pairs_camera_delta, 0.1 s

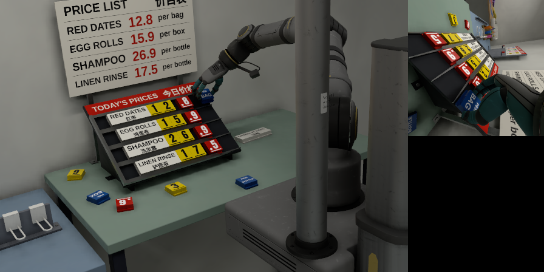R 3 -125 1541, -25 62 74, -84 24 -48, 35, tips 13 13 104, 18 61 105, 3 60 105. Base. Camera 574, -7 -94 -34

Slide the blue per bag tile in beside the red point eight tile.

position x=-9 y=+10 z=+5 rotation rx=+0.1 ry=+0.1 rz=-0.4 grip=-15 thumb thumb_x=+1 thumb_y=+15 thumb_z=-2 index index_x=+0 index_y=-10 index_z=-2 middle middle_x=+0 middle_y=-7 middle_z=-2 | base forward=+0 left=+0 turn_left=+0.0
